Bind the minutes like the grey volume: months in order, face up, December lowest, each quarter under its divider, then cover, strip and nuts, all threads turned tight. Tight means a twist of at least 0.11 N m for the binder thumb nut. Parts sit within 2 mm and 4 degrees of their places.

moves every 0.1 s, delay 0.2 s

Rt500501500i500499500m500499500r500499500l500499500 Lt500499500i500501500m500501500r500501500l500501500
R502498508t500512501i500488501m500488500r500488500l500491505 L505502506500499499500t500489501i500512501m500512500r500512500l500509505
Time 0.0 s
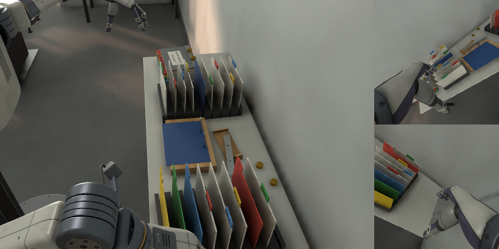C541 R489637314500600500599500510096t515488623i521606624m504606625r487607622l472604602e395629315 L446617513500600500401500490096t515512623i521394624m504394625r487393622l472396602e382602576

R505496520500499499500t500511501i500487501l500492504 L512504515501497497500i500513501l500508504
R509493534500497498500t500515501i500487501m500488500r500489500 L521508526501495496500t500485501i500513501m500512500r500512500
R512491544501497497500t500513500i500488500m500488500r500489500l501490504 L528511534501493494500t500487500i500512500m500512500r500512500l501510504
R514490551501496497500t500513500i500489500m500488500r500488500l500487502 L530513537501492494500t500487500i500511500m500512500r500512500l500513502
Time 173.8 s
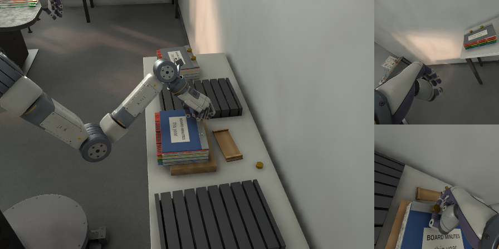C541 R508679464503600499589497455009t519530606i518563608m507545563r490542556l478541551e425674439 L362633582512599513432517429010t515465624i521441626m504440625r488440621l472438609e267629567

R500501498500563500500e510457559
R500501498500558501500e508447562
R500501499499553501500e510439556
R499501499499547501500t499509496i501492496r500501500e517439539
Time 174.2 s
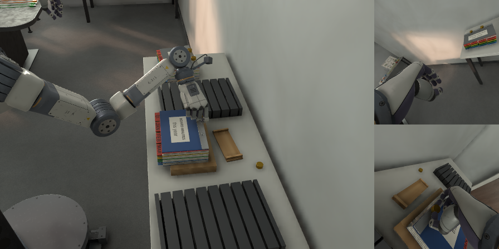C541 R507679464502600498534497406010t519529607i518562608m507545562r490542556l478542551e428663455 L362633582512599513432517429010t515465624i521441626m504440625r488440621l472438609e267629567

R499501499499534500500t500503499i500497499r500501500e516453522
R499501499500521500500t500499500i500501500r500499500e512470509
Rt500496501i500503500r500499500
Rt500495500i500505500
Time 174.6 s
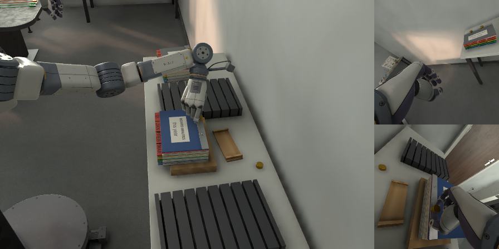C541 R507679465499600496471496404010t519529607i518562608m507545562r490543556l478542551e434641472 L363633582512599513432517429010t515465624i521441626m504440625r488440621l472438609e267629567

R500501498501501500500
R501501499
hold
hold
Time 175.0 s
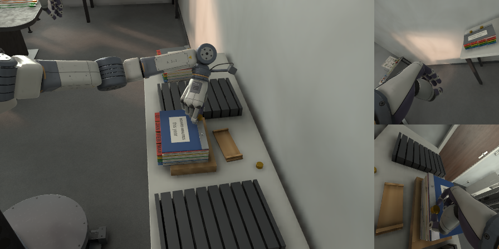C541 R506679465499600496463496407017t519524607i518567608m507545562r490542556l478542551e435638472 L362633582512598513432517429010t515465624i521441626m504440625r488440621l472438609e267629567

Rt499501499i499501499m500499505r500500503l500498504
R500500500500498500500t499502499m500498507r500499503l500499503
R501500500500487500500m500499508r500499507l501498506e491515499
R501500499500474500500t499501500m500500506l501499503e483532494
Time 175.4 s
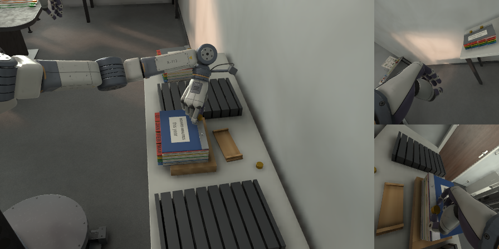C541 R507680465499600497463497407017t518524607i518568608m507544565r490542557l478541552e436638472 L362633582512599513432517429010t515465624i521441626m504440625r488440621l472438609e267629567

R501500499500459500500l500500503e476551483
R501500499500449500500r500500502l500500502e477560467
R501501500500443500500r500500502e478558459
R501501500500441500500e480549456
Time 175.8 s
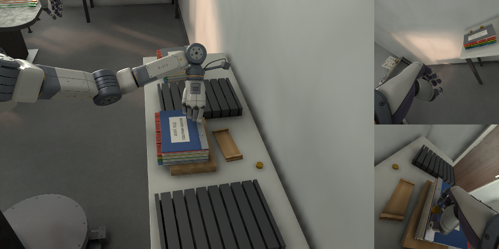C541 R507679464500600497504497400016t518525607i517568607m507544572r490541563l478540557e430649469 L362633582512599513432517429010t515465624i521441626m504440625r488440621l472438609e267629567

R501501500500440500500
R501500500500440500500m500500501l501500501e485533458
R502499500500441500500r500500501e497527447
R502499499501441500500m500500501e505520442
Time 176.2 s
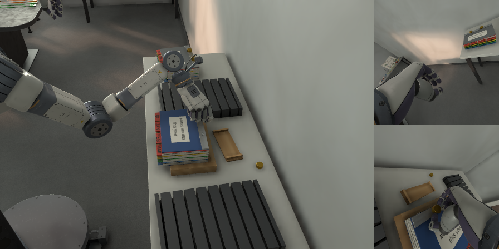C541 R508680464502600498575497434016t517525607i517568607m507544572r490541565l478539558e421669453 L362633582512599513432517429010t515465624i521441626m504440625r488440621l472438609e267629567

R502500499501441500500m500500501l500500501
R502500499501441500500
R502499500501442500500
R502499500501442500500
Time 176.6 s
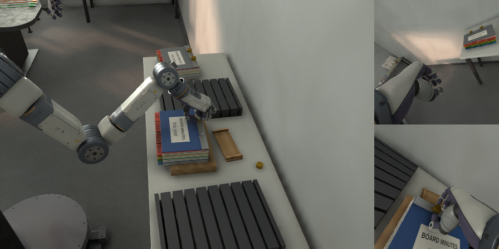C541 R508680465503600499598497520016t517525607i517568607m506544574r490541566l479539559e422678429 L362633582512598513432517429010t515465624i521441626m504440625r488440621l472438609e267629567

R503499500502442501500
R503500499502441501500
R502499499502441501500e537473485
R501499500501444501500t500505500i500496501
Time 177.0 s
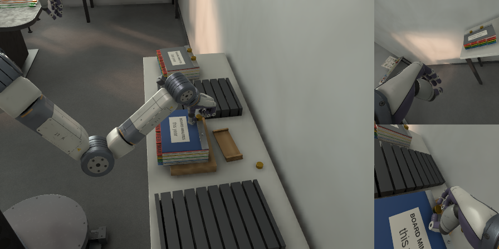C541 R508680465502600501561498579016t517525607i517568607m506544574r490541566l479539560e429675417 L362633582512598513432517429010t515465624i521441626m504440625r488440621l472438609e267629567

R501498500501452501500
R501498500501463501500i500495500
R501498500501479500500t500498500i501495500
R501499500501492500500i501494500
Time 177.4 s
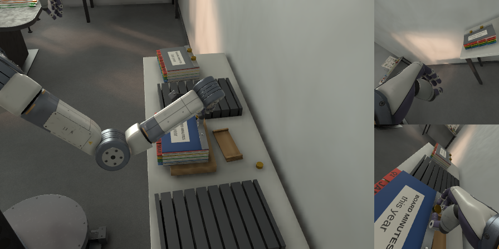C541 R508680466500600502493497600011t517528607i517565608m507544574r490541566l479539560e443663413 L362633582512599513432517429010t515465624i521441626m504440625r488440621l472438609e267629567

Rt500503498i501496498l500500499
Rt500508496i501493495m500500497r500500497l500500497
R500500499500500500500t501512495i502490493l501500497
R500500499500507500500t500505498i501495497m500500497r500500497
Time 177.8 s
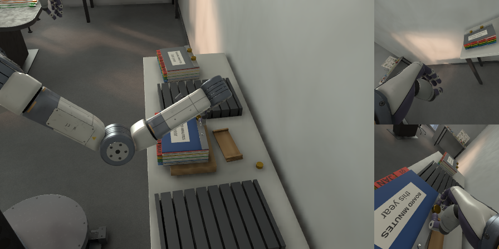C541 R508680466499600503480497598011t518527607i518562608m507544574r490541566l478539559e447659414 L362633582512599513432517429010t515465624i521441626m504440625r488440621l472438609e267629567

R500499500500519500500t500502499i501496498m500500497r500500497l501501498
R500500499500534500500t500502499m500500497l501501498e478523497
R500500499500547500500m500500497r500500497l500500498
R501500498500555500500t501503498i501495497m500500497r500500497l500500498
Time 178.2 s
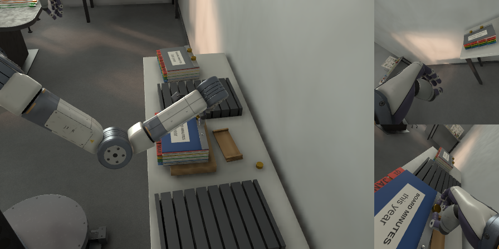C541 R509680465500600503497497600009t517529606i518563608m507544570r490541562l479540556e445661413 L363633582512599513432517429010t515465624i521441626m504440625r488440621l472438609e267629567

R501500498500558500500t501504498i501493497m500500497l500500498e465527512
R500500498500559499500t501505498m500500497r500501497l500501498
R500499499500560499500t500506497i501491496m500500497l500501498
R500500499500560500500t500507496i502490495
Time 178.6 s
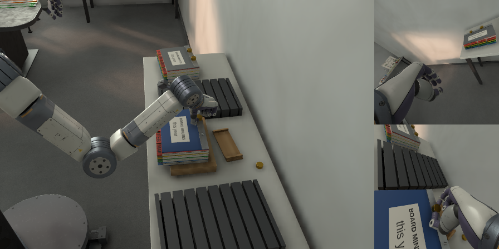C541 R509680465502600502566497575009t518529606i518563608m507544566r490540559l479540553e432673415 L362633582512598513432517429010t515465624i521441626m504440625r488440621l472438609e267629567

R500500499500560500500t500509496i502489495m500501498r500501499l500501499e487503533
R499500499499559500500l500501499e499496527
R499500499499559500500e509490526
R500500498499560500500r499501499
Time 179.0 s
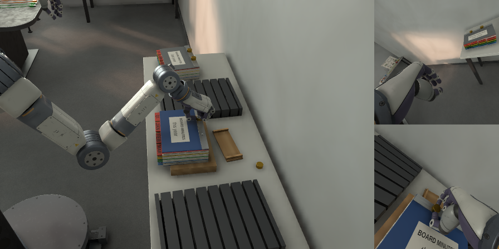C541 R508680464503600501600497502009t518530606i519563608m507545563r490542557l478541551e423678427 L362633582512599513432517429010t515465624i521441626m504440625r488440621l472438609e267629567

R500500498499560500500
R500500499499561500500
R500500498499560500500e511464554
R500499497499559501500e508453561
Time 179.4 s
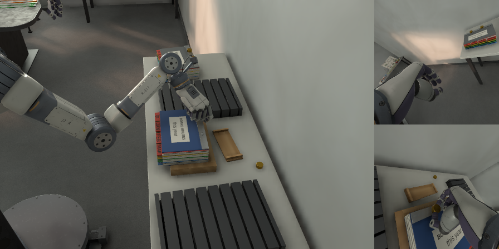C541 R507680464503600499569497428009t517529607i519562608m507545563r490543556l478542551e426672441 L362633582512599513432517429010t515465624i521441626m504440625r488440621l472438609e267629567

R500500497499556501500e509443560
R499501499499549501500t501507497i500494497e513441548
R499501499499533501500t501502499i500499500e513455527
R499500499500519501500t500499499i500502500
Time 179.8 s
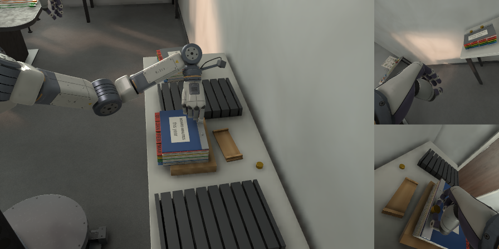C541 R507680465501600497498497400010t516528608i519561608m507545563r489543556l478542551e430655464 L362634583512599512432517429010t515465624i521441626m504440625r488440621l472438609e267629567

R499500498500508501500t500496501i500504500e505487505
R500500498500503501500t500495500i500505500
R500500499t500497499i500504500
Rt500498499
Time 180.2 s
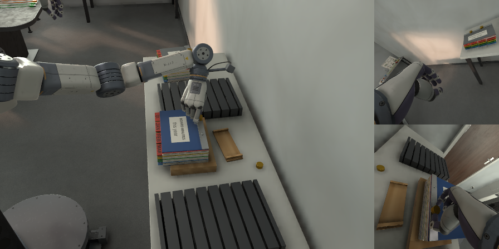C541 R507680464500600496473496404014t516525608i518564608m507545563r489543556l478542551e433643471 L363633582512599513432517429010t515465624i521441626m504440625r488440621l472438609e267629567

R500501500t500499499
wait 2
R500500501t500502500i499502500m500499504r500498502l500499501
Rm500498507r500498506l501498505
R500500501t500503500m500499508r500500505l500498504
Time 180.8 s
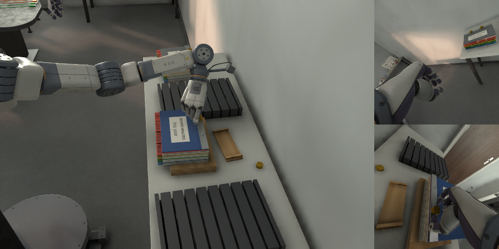C541 R507680464499600496473496404019t516522607i518567608m507545563r489543556l478542551e434642471 L362633582512599513432517429010t515465624i521441626m504440625r488440621l472438609e267629567

Rm500500506r500500503l501498506
Rm500500504r500500502
Rt501501499r500500502
R500500500500491500500r500500502e495512497
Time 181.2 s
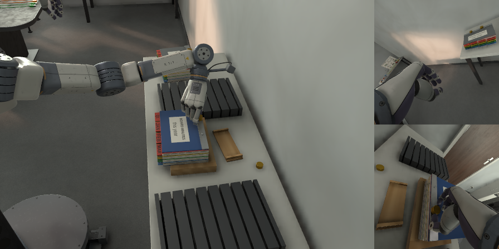C541 R507680464499600496473496404017t516525607i517569608m507543571r490541561l478540556e434642472 L362633582512599513432517429010t515465624i521441626m504440625r488440621l472438609e267629567

R501500499500479500500r500500502e488527490
R501500499500465500500e483544478
R502500500500452500500e480552468
R501501501500444500500r500499501
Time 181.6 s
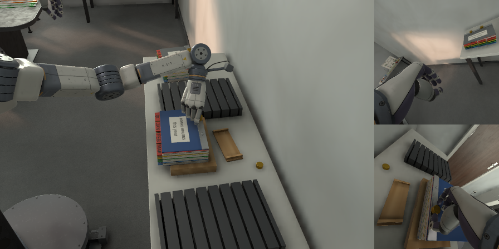C541 R507680464499600496486496401016t517525606i517569608m507543573r490541563l479539558e431647470 L362633582512599513432517429010t515465624i521441626m504440625r488440621l472438609e267629567

R501500502501442500500e475543469
R501500501501442500500l500500501
R502500499500443500500m500500501r500500501e486531460
R503500498500443499500e502527440
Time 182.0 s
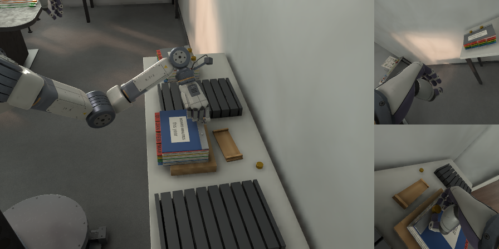C541 R508680465502600498563497422016t517525606i517569608m507543573r490540565l479539558e420669455 L362633582512599513432517429010t515465624i521441626m504440625r488440621l472438609e267629567

R502500499500443499500e512520432
R501500499500442500500
R501500500501442501500
R502500501501443501500
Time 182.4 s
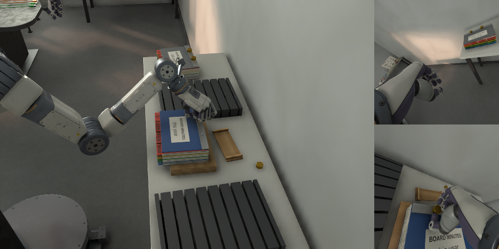C541 R508680465504600499599496491015t517526606i517569608m507543574r490540566l478539559e421678432 L362633582512599513432517429010t515465624i521441626m504440625r488440621l472438609e267629567

R502500500501442500500
R502500499501443500500
R502500499501443501500
R502499500501443501500e535473486
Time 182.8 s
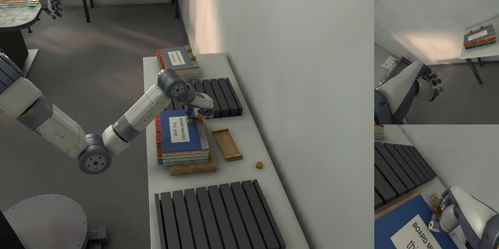C541 R508680466503600501582497557015t517526606i517569608m507543574r490540566l478539559e427676420 L362633582512599513432517429010t515465624i521441626m504440625r488440621l472438609e267629567

R502499500501443501500t500502500i500497499
R501499500501450501500i501495500
R502499500501460501500t499500500i500495500
R501499500501475501500i500495500
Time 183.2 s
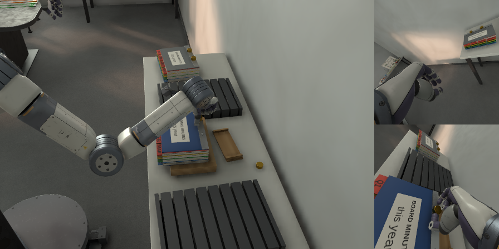C541 R508680466502600502516497599015t518525606i517568608m507543574r490540566l478539559e440666412 L362633582512598513432517429010t515465624i521441626m504440625r488440621l472438609e267629567

R501499500500489501500t499500500i500495500
Ri501495500
Ri500499500
Rt501506498i501496497m500500499r500500499l501500499
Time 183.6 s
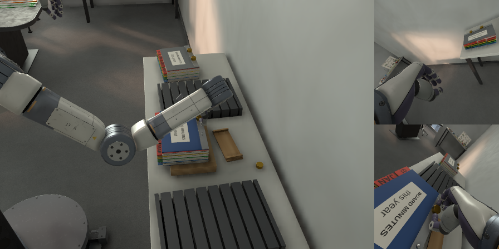C541 R509680466500600504477496597012t517525606i518562608m507543574r490540566l478539559e447658413 L363633582512599513432517429010t515465624i521441626m504440625r488440621l472438609e267629567

Rt501510496i501492495m500500497r500500497l501500497
Rt501512496i502489494
R500500499m500500497r500500497
Rt500509496i502489495m500500497r500500497l501501497
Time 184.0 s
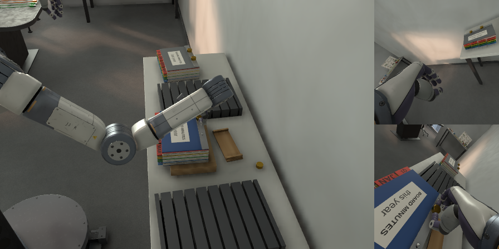C541 R509680466499600503477497597009t518528606i518562608m507543572r490540564l479539557e448658413 L363633582512599513432517429010t515465624i521441626m504440625r488440621l472438609e267629567

Rt500505498i501492497m500500497
Rt500504498i501493497m500500497r500500497
Rm500500497r500501497l500500498
Rm500500497l500500498
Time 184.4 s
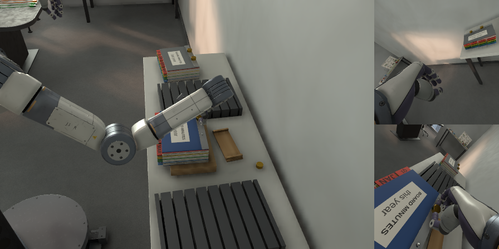C541 R509680466499600503477497597009t517529607i518562608m507543568r490540560l479540554e448658413 L362633582512598513432517429010t515465624i521441626m504440625r488440621l472438609e267629567

R500500500500504500500m500500497r500501497
R501500499500515500500
R501500499500529500500m500501498r500501498l500501499e481521495
R501501498500544500500
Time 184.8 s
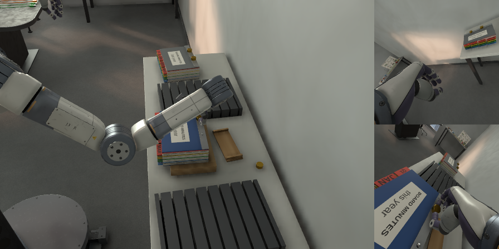C541 R509680466499600503481497598009t517529607i518562609m507543565r490541558l479540552e447658413 L362633582512599513432517429010t515465624i521441626m504440625r488440621l472438609e267629567

R501501498500554500500i502492496m500501499r500501499e465532500
R500500498500559500500t500505497i502491496m500501499r500502499l500501499
R500500498500560500500t500506497i502490495
R500501498500560500500t500507496i502488494e469521525
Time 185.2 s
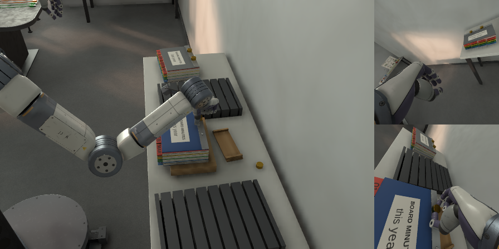C541 R509680465501600503542497591009t518529607i518562608m507544563r490542556l478541551e437668412 L362633582512598513432517429010t515465624i521441626m504440625r488440621l472438609e267629567

R499500498499560500500t500509496
R499500498499560500500t500510495i502486493
R499500499499560500500e492500535
R499500499499560500500i502487493e500493535
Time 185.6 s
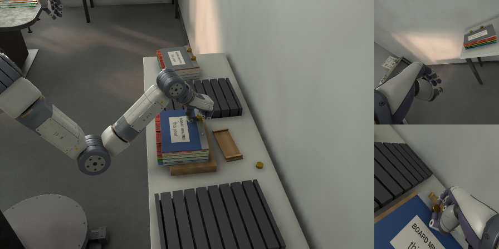C541 R509680464503600501595497531010t518529607i519562608m507545562r490543556l478542551e425677421 L362633582512599513432517429010t515465624i521441626m504440625r488440621l472438609e267629567

R499500499499560500500
R499500499499560500500
R500500499499560500500
R500500500499560500500
